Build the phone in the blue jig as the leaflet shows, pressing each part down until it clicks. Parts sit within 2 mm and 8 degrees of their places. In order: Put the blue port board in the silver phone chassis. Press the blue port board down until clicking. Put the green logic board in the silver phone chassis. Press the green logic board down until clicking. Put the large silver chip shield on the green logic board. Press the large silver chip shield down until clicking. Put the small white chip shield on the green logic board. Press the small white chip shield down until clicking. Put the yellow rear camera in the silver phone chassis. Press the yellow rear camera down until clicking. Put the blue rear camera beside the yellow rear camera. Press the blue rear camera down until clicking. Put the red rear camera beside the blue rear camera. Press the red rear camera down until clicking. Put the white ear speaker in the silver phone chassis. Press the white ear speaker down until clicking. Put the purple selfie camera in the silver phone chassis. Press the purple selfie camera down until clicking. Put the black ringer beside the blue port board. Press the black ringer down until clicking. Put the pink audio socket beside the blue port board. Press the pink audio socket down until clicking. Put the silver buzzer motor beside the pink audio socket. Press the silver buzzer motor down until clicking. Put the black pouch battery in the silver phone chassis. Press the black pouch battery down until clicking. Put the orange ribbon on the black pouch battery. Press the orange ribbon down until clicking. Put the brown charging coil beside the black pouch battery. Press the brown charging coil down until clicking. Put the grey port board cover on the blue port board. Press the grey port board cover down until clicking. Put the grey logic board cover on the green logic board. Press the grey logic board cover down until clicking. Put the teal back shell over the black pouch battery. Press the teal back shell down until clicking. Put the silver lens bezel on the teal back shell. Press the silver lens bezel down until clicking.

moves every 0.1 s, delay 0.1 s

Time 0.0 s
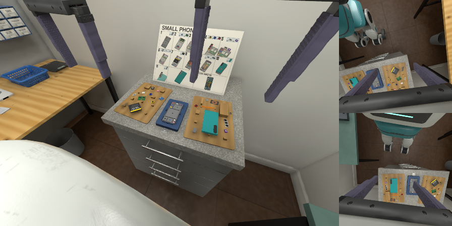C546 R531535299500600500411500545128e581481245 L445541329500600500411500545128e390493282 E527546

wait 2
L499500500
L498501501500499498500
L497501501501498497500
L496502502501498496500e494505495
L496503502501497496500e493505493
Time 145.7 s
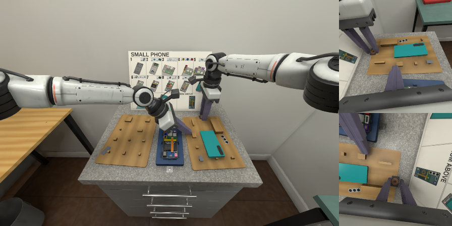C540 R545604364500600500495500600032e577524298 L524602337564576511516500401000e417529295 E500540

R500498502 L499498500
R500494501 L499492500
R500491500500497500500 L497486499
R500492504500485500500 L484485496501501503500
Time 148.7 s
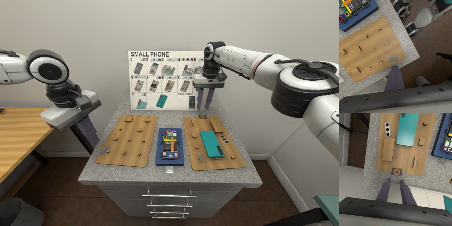C540 R544596372500600500400500495032e565529299 L435591316499600500461500408000e382512264 E500540

hold
R500502498500500500512
R500504496
R500505495
R500505495500500501500
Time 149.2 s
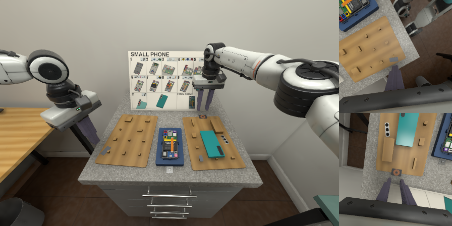C540 R544597371500600500400500495032e567528299 L435591316499600500461500408000e382512264 E500540

R500505495
R500505495
R500508497
R500510499
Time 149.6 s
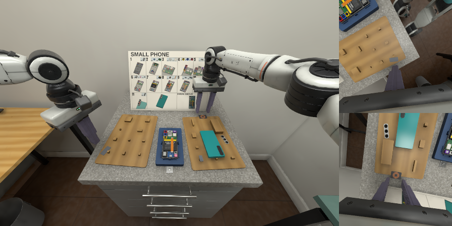C540 R544600368500600500400500495044e572528299 L435591316499600500461500408000e382512264 E500540

R500510500
R500508500
hold
hold
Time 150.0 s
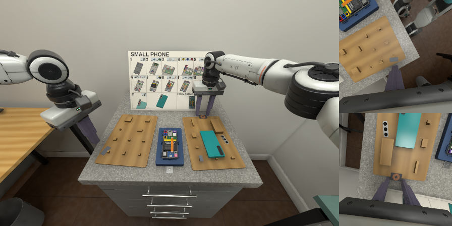C540 R544604368500600500400500495044e572529299 L435591316499600500461500408000e382512264 E500540

hold
R500500500500500500494
hold
hold
hold
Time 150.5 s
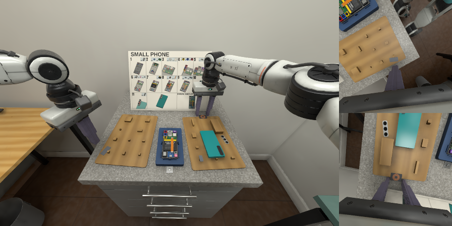C540 R544604368500600500400500495040e573529299 L435591316499600500461500408000e382512264 E500540

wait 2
R500499500
hold
R499490500500502500500
R498477498500505500500
R490473488500513500500
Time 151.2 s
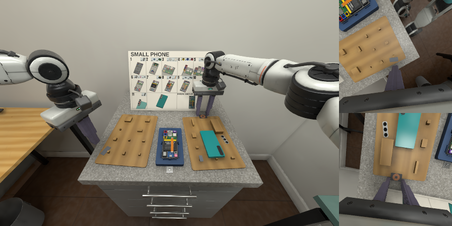C540 R544602368500600500400500496040e572529299 L435591316499600500461500408000e382512264 E500540

R477480472499526500500
R468489460499536500500e515473490
R465495456500542500500e510473490
R464499454499545500500e503477492
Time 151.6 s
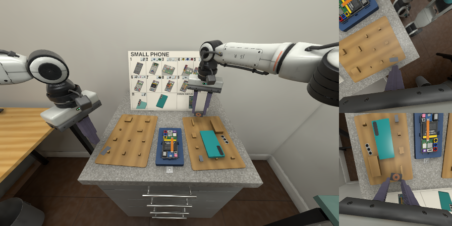C540 R535593357500600500405500532040e578518296 L435591316499600500461500408000e382512264 E500540

R463500454499547501500e496479494
R461501454499547501500e491478493
R461501453499546500500
R463501454499542500500
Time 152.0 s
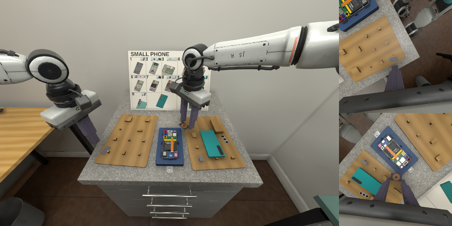C540 R518593337500600500448500586040e576508292 L435591316499600500461500408000e382512264 E500540

R469503461499534501500
R477506472500523501500
R488508486500512500500
R496508496
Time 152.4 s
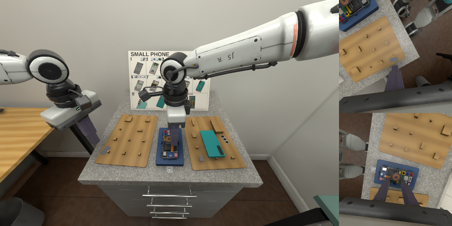C540 R505594320500600501497499600040e569501290 L435591316499600500461500408000e382512264 E500540

R499504500499501501500
R500501500
hold
hold
